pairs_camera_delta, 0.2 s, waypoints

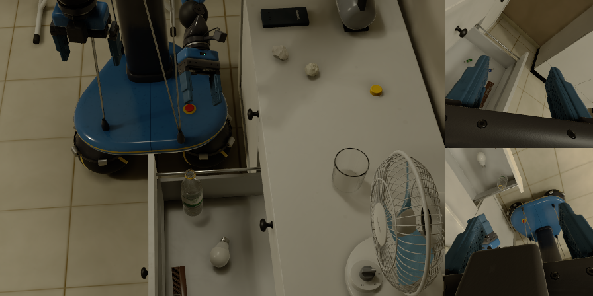R -259 -184 1274, 1 57 82, -99 -10 8, 94. L -48 -121 1580, 11 97 -23, -85 -2 -53, 70. Camera 2143, -1 -57 -82

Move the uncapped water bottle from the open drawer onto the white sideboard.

R: position x=+0 y=+0 z=+0 | L: position x=-13 y=-5 z=+28 rotation rx=-0.4 ry=+16.4 rz=+4.4
